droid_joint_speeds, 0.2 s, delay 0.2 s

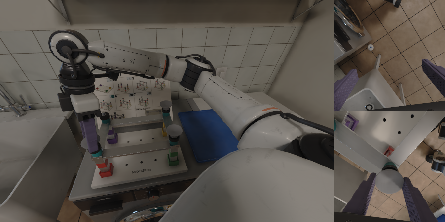R joints 92 31 -74 93 -84 97 160, 477 -86 207, 2 19 -98, -99 11 0, 52. L joints 118 52 -90 107 -67 106 -93, 400 240 286, 0 0 -100, -48 88 0, 128. Torso joints 384. Base. Head -46 37. Camera 130 -62 517, 56 -57 -60, -72 -70 0

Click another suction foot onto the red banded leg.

[-0.03, 0.00, -0.03, 0.01, -0.04, -0.02, 0.00, 0.67, 0.00, -0.01, 0.00, -0.01, 0.00, 0.00, 0.00, 0.00, -0.002, 0.000, 0.000, 0.00, 0.00, 0.00]
